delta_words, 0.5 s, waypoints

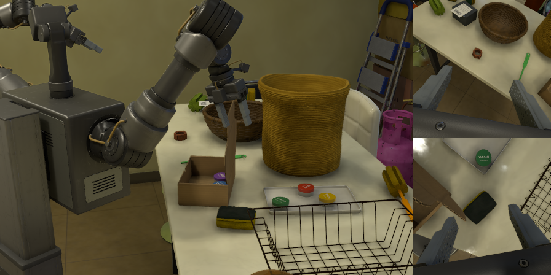R 76 505 1539, 29 96 -3, 75 -24 -62, 68. L -415 380 2045, 68 60 42, 54 -1 -84, 78. Base. Camera 800, -1 34 94, 100 2 0

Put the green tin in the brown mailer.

R right 66 down 95 near 29 tipaway 6 cw 1 tipleft 2 L right 0 tipaway 0 B500500500
